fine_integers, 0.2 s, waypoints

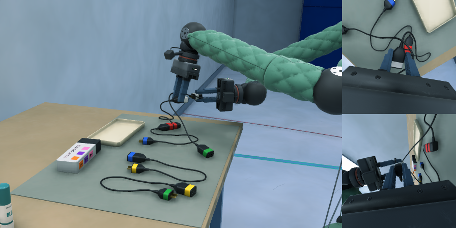R 715 465 118, 84 54 0, 0 0 -100, 17. L 767 536 125, 17 18 -97, 72 -69 -1, 29. Camera 370 1745 458, 31 -90 -29, -94 -34 2
71536,46486,11815,-14295,7772,-7738,1694,76668,53616,12463,-27812,-11799,-3421,2890

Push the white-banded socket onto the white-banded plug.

71259,46481,11954,-14302,7679,-7660,0,76348,52117,12854,-27434,-12344,-3407,0
